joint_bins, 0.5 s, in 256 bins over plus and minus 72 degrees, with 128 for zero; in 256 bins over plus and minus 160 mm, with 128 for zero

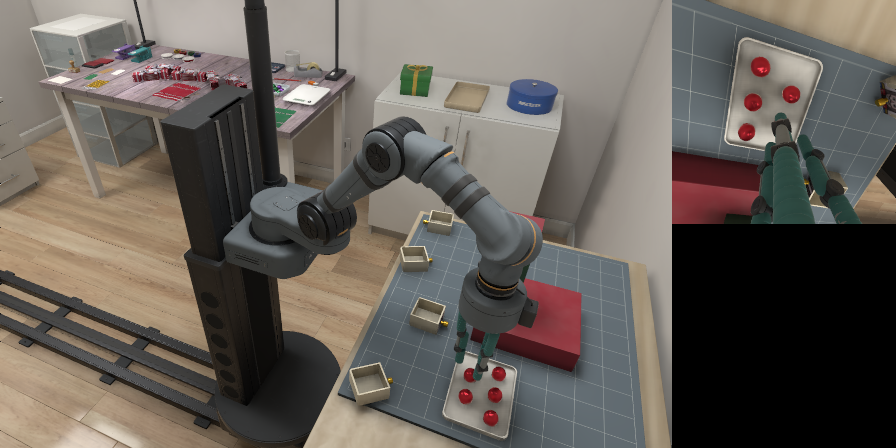R joints 16 6 30 85 -22 77 -12, 581 -194 66, 0 0 -100, -52 -85 0, 36. Torso joints 666. Base. Camera 561 -795 804, -32 73 -61, 92 40 0

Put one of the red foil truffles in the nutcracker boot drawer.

127 129 131 134 132 117 131 71 128 128 128 128
